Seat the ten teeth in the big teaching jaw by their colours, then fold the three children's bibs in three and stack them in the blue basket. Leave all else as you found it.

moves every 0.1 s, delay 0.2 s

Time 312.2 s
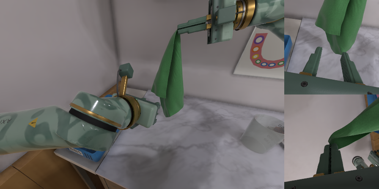C532 R527501346406521526515596475002e622534294 L508553323545544577586500450039e412540270 E475532

R500499501490508505500
R500499501490507505500
R501499501490507506500
R501499501490508506500
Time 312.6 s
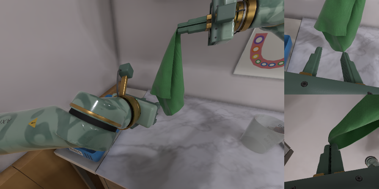C532 R527500347408518533504592460002e623535293 L508553323545544577586500450039e412540270 E475532

R501500501490508505500
R501500501489507505500
R501499501489508505500
R501499501490508505500
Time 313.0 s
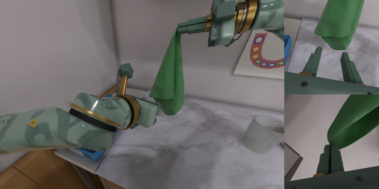C532 R527500348410517541491584446002e624536292 L508553323545544577586500450039e412540270 E475532

R500499501490507505500
R501500501490507506500
R501500501490508505500
R501499501490508505500
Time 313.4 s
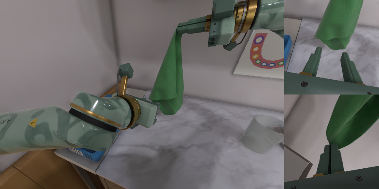C532 R527500348414517547480575437002e624536292 L508553323545544577586500450039e412540270 E475532

R501499501490508505500
R501500501490508506500
R501500501490508506500
R501500501490507505500
